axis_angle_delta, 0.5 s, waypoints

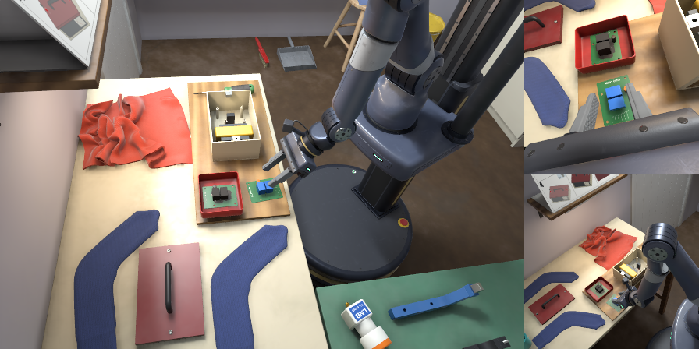R 471 -18 78, 65 -21 -73, -31 -95 0, 44. Base. Camera 857 418 843, -38 -47 -80, -83 55 8

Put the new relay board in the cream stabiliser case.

position: 0.2 0.0 -4.7
base: 0.0 0.0 0.0
